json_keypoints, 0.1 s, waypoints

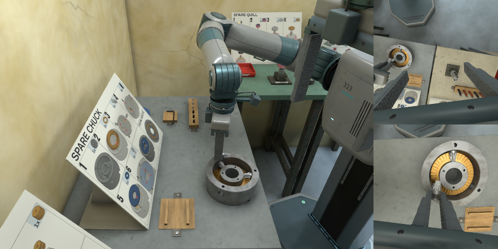R 564 -62 96, -1 0 -100, 48 88 0, 19. L 527 221 414, 0 0 -100, 0 100 0, 128. Base. Camera 846 473 648, -25 -76 -59, -95 32 0
{"right": {"points": [564.9, -61.7, 216.2, 554.7, -78.7, 96.3, 573.3, -44.7, 96.2]}, "left": {"points": [527.4, 220.9, 533.9, 527.2, 295.1, 413.9, 527.4, 147.1, 413.8]}, "base": [0.0, 0.0, 0.000]}

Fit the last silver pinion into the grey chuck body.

{"right": {"points": [589.9, -11.5, 217.3, 589.4, -21.2, 97.3, 590.9, -1.2, 97.3]}, "left": {"points": [527.4, 220.6, 533.9, 527.2, 294.7, 413.9, 527.4, 146.7, 413.8]}, "base": [0.3, -0.1, 0.000]}
